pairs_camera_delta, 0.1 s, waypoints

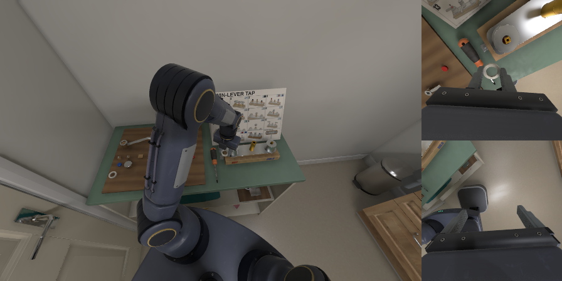R 470 106 295, 0 62 78, 90 34 -27, 110. L 70 55 732, 0 62 78, 87 39 -31, 36. Base. Head 25 52. Camera 1584, 0 -62 -78

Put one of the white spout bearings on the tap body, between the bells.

R: position x=-1 y=+0 z=+0 rotation rx=+0.1 ry=+0.0 rz=+0.0 | L: position x=+94 y=-50 z=-7 rotation rx=+0.2 ry=+6.1 rz=+7.5 grip=-36 | base forward=+0 left=+0 turn_left=+0.0 | head pan=-0.2 tilt=+0.0
